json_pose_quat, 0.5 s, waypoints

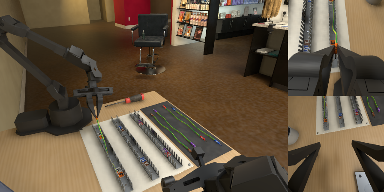R 311 -83 136, -18 65 -74, 98 11 -14, 66. L 180 340 76, -6 -63 -77, -99 -7 13, 5. Camera 170 -309 478, 27 85 -46, 95 -31 -3
{"right": {"position": [0.311, -0.083, 0.136], "rotation": [0.307, -0.641, -0.679, -0.187], "gripper": 0.066}, "left": {"position": [0.180, 0.340, 0.076], "rotation": [0.272, 0.702, -0.627, 0.200], "gripper": 0.005}}

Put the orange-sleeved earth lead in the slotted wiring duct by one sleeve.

{"right": {"rotation": [0.306, -0.641, -0.679, -0.188]}, "left": {"position": [0.180, 0.342, 0.066], "rotation": [0.250, 0.716, -0.626, 0.179], "gripper": 0.001}}
